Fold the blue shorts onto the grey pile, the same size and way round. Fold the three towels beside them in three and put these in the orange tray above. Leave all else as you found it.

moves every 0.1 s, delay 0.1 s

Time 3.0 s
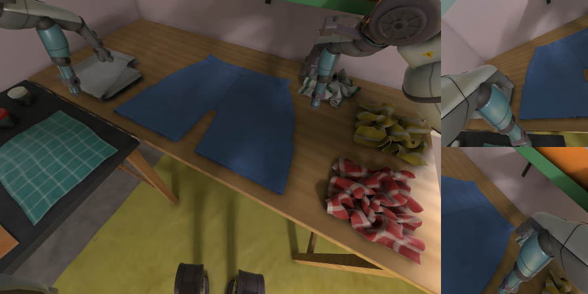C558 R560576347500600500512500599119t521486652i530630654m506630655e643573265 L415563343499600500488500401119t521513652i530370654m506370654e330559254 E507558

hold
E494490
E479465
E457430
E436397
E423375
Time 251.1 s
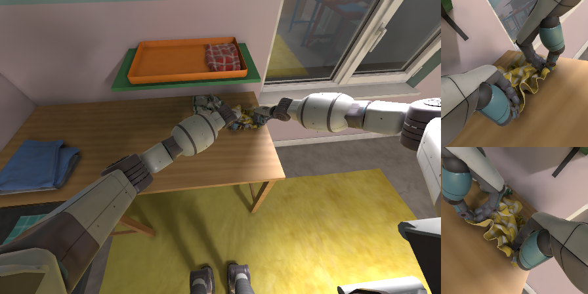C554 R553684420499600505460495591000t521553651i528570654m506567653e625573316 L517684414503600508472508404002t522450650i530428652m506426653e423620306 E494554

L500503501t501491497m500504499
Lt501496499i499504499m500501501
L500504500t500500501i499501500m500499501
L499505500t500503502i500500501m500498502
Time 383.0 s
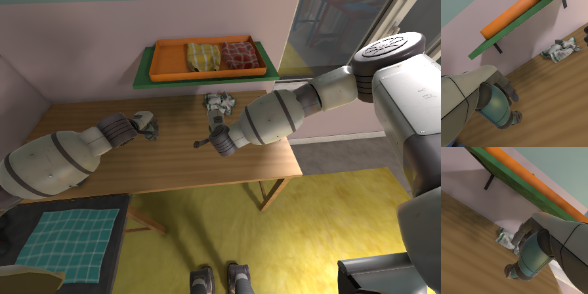C554 R489653388497589546491454588048t521523654i529591655m506592655e591553340 L421644368498598518511518402024t521464653i530420655m505420655e342594251 E494554

R499523534t500510500i500489500m500489500e491513501
R497520537t500511500i500494500m500494500e487508503
R497516539t500505500i500494500m500495500e486506503
R497512538t500505500m500494500e488506503
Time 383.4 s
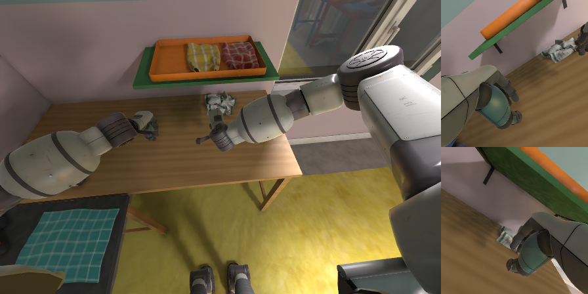C554 R489661400496588547491453588026t521534654i529579655m506581655e587560341 L421644368498598518511518402024t521464653i530420655m505420655e341594251 E494554

R497507534t500505500i500496500e490504503
R498504527t500506498i500495499m500498499e492502503
R499501518t501513496i500491497m500496498e495500501
Rt500501500i501500500m500499500
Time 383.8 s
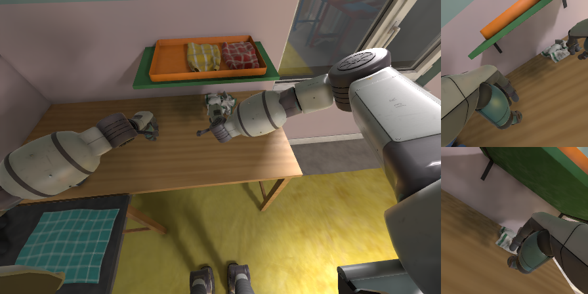C554 R488665413496588547491453588013t521541653i529574655m506576655e583562342 L421644368498598518511518402024t521464653i530420655m505420655e342594251 E494554

R500499502
hold
Ri500502500
R500499502
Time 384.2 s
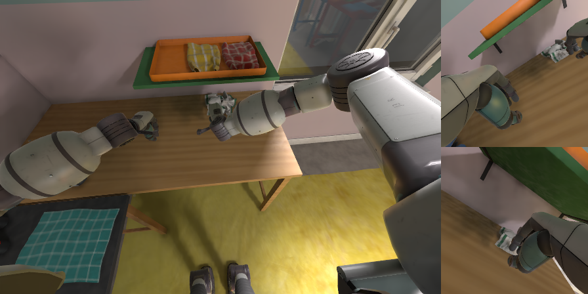C554 R488666415496588547491453588011t521542653i530573655m506575654e582562342 L421644368498598518511518402024t521464653i530420655m505420655e342594251 E494554

R498500505
R497501510
R495502516
R494504521e488502503
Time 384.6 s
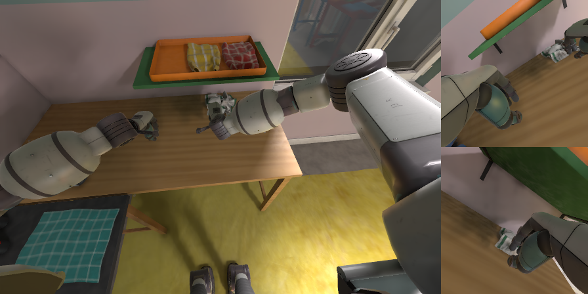C554 R487666418496588547491453588012t521542653i530574654m506575654e581562342 L421644369498598518511518402024t521464653i530420655m505420655e342594251 E494554

R492506525e484503504
R492507527e482505503
R492508528e482508502
R493508528e482509502
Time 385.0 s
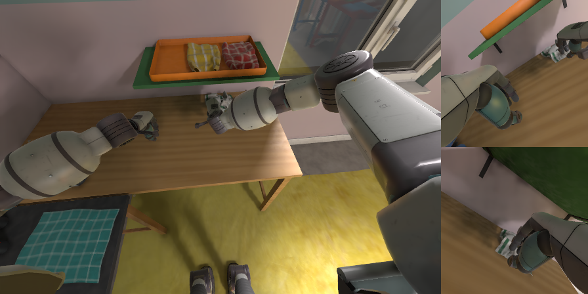C554 R484668428496588547491453588012t521542653i530574654m506575654e575564343 L421644368498598518511518402024t521464653i530420655m505420655e342594251 E494554

R493510527e481511502
R493510527501500501500e481512501
R493510528e479512500
R494514526e479514499
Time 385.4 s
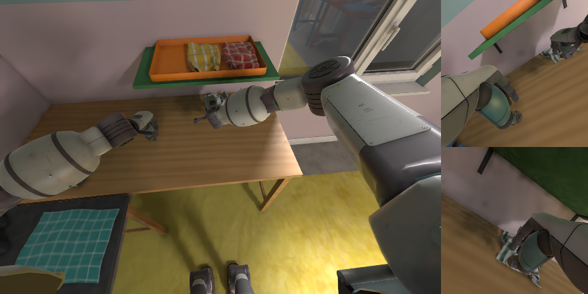C554 R481672439496588547491453588012t521542653i530575654m506575654e567567344 L421644368498598518511518402024t521464653i530420655m505420655e342594251 E494554

R496515522e480516498
R496513519
R497510516
R498510510e491515496
